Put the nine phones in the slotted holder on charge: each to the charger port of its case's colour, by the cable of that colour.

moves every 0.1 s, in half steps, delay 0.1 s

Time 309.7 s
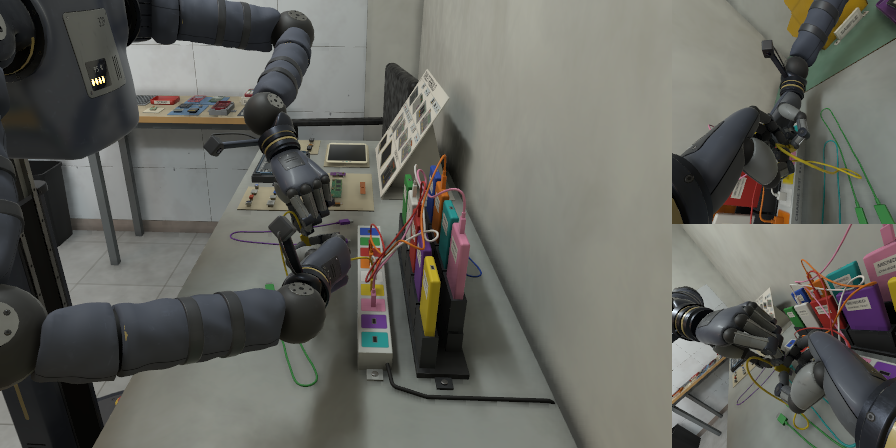C526 R488597436454524585586488550000t517536606i519556607m506545562r490542556l478542551e424572343 L489593435526595484464525590000t518464606i519443608m506456574r490460566l478461559e477528541

Lt500503500i500505500
Lt500504500i500505499
L500500500t501492496i501508495m500500498r500500499l501500499
Lt502481490i503515489m500500497r500500497l501500498
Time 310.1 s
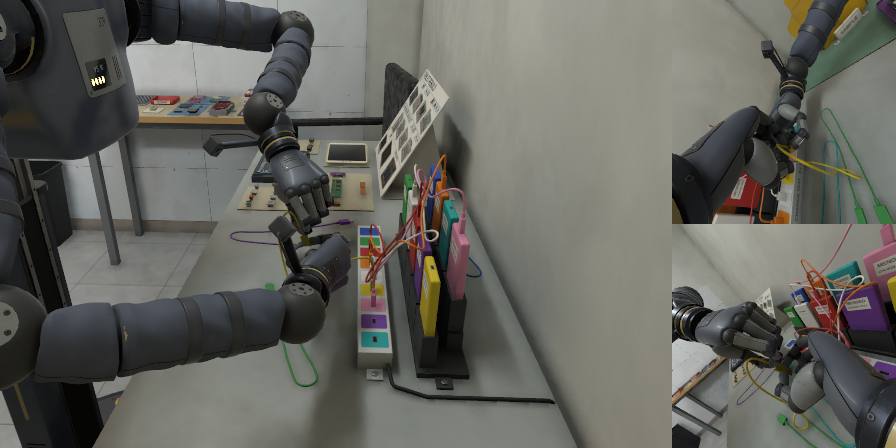C526 R488597436454524585586488550000t517536606i519556607m506545562r490542556l478542551e424572343 L489593434526595484464525590000t517466606i519448608m506456574r490460566l478461559e477528541

Lt503475484i505520483m500500497l501500497
Lm500500497r500500497
Lt504476483i505522481m500500497r500500497l500500498
Lt504475483m500500497l500500498
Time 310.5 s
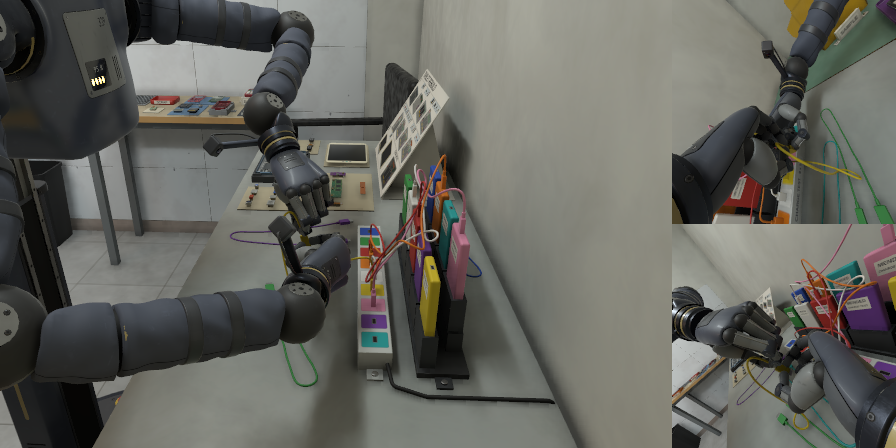C526 R488597436454524585586488550000t517536606i519556608m506545562r490542556l478542551e424572343 L489593434526595484464525590000t517463606i519448608m507456569r490460561l479460556e477528541

Lm500500497r500500497l500499498
Lm500500497l501499498
Lt504475482i506523480m500500497r500499497l500499498
hold
Lm500500497r500499498l500499498
R498498500t502509495i502491495
Rt501500500i500499500
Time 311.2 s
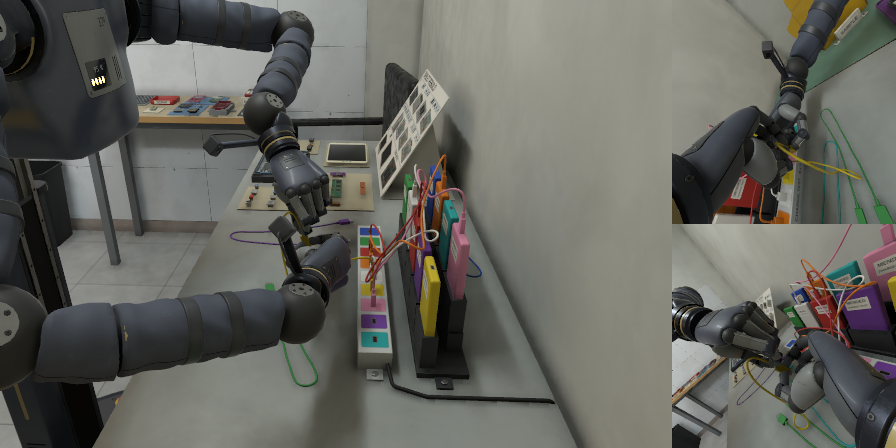C526 R488597436454524585586488550000t517536606i519557608m506545562r490542556l478542551e424572343 L489593434526595484464525590000t517463606i519448609m507456564r490459557l478459552e477528541

R500498498t500498500i500501500 Lm500499499r500499499
R504498496t500497500i499502499
R511500483t500497500i500503499 L508494494
R522502465t500492502i499508499m500499503r500499502l500499501 L521484481r499498499
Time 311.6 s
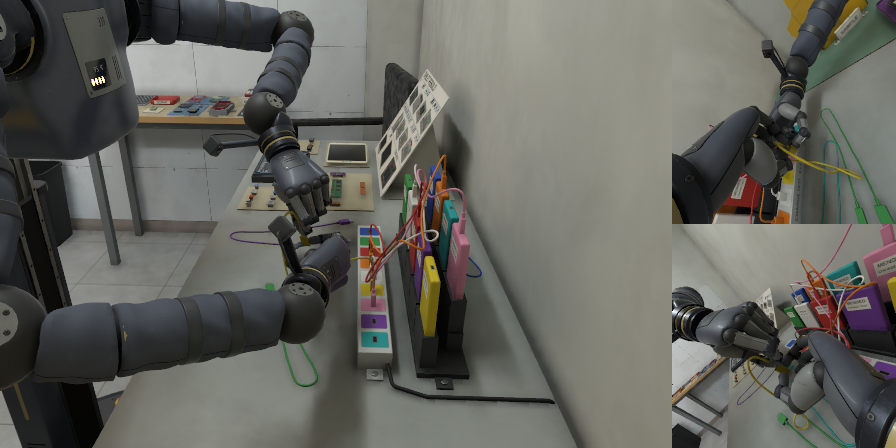C526 R489597436454524585586488550004t517533606i518559608m506545562r490542556l478542551e424571343 L489593435526595484464525590000t517462607i519448609m507455563r490458556l478458551e477527540

R529504450t499486501i498516500m500499506r501497503l500499504 L538468466500494502500e520464467
R535502442t497483508i497522508r500499506l500499503 L554458455498484506500e523462451
R539498436496498496500t497481513i498518512m500500506r500500504l501499505 L559454449496470508500e523470441
R538496430489496489500i499510510m500500506r500500503 L560456451497454512500
